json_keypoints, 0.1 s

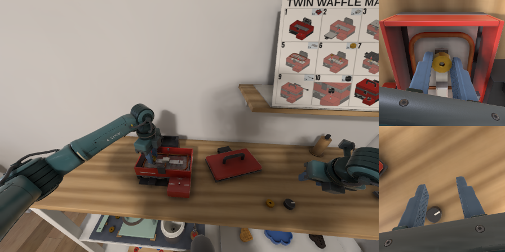R 427 -376 101, 45 -11 -89, -27 -96 -1, 40. L 512 189 69, 0 -1 -100, 97 -24 0, 26. Base. Head 4 36. Camera 116 6 523, 81 6 -58, 7 -100 0
{"right": {"points": [372.9, -362.8, 207.2, 434.6, -347.3, 101.1, 418.4, -405.2, 100.3]}, "left": {"points": [512.4, 191.0, 189.4, 534.3, 183.8, 69.4, 490.0, 194.8, 69.3]}, "base": [0.0, 0.0, 0.000], "head": [0.073, 0.621]}

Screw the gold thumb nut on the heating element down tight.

{"right": {"points": [373.3, -362.5, 207.2, 435.0, -347.0, 101.1, 418.7, -404.9, 100.2]}, "left": {"points": [513.1, 189.8, 188.4, 528.8, 173.9, 68.6, 497.5, 202.8, 68.2]}, "base": [0.1, 0.0, 0.000], "head": [0.073, 0.624]}
